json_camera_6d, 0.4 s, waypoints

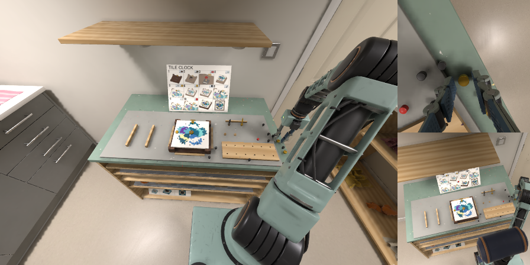R 461 35 753, 0 65 76, 96 22 -20, 29. Base. Camera 1491, 0 -65 -76
{"arm": {"position": [0.461, 0.035, 0.753], "rotation": [0.296, -0.722, 0.625, 0.955, 0.222, -0.195], "gripper": 0.029}, "base": [0.000, 0.000, 0.000]}

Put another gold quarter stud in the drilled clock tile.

{"arm": {"position": [0.461, 0.035, 0.753], "rotation": [0.296, -0.723, 0.624, 0.955, 0.222, -0.196], "gripper": 0.009}, "base": [0.000, 0.000, 0.000]}
